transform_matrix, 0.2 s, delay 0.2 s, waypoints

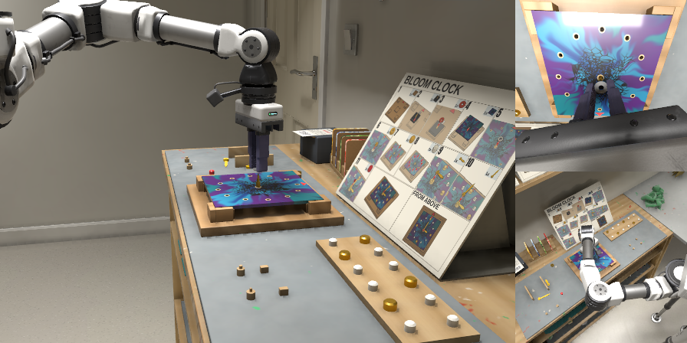R 706 -92 922, 0 0 -100, 25 97 0, 20. Base. Camera 42 -823 1182, 65 71 -27, 74 -67 0
matrix: -0.968 0.253 0.001 0.706 0.253 0.968 0.002 -0.092 -0.001 0.002 -1.000 0.922; gripper: 0.020
base: 0.000 0.000 0.000

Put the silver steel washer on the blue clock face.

matrix: -0.967 0.253 0.002 0.706 0.253 0.967 0.000 -0.092 -0.002 0.001 -1.000 0.912; gripper: 0.011
